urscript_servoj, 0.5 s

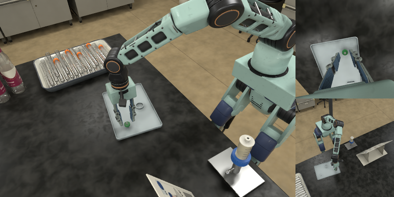R joints -2 56 -35 80 36 55 56, 583 -194 59, 0 0 -100, 99 -13 0, 39. Torso joints 345. Base. Camera 812 402 763, -35 -63 -69, -85 53 -5
servoj([-0.0340, 0.9811, -0.6112, 1.3990, 0.6235, 0.9627, 0.9733])
rq_move(183)
set_torso([0.345])
set_base([0.000, 0.000, 0.0000])

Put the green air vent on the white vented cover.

servoj([-0.0222, 1.0158, -0.5930, 1.3940, 0.6382, 0.9297, 0.9653])
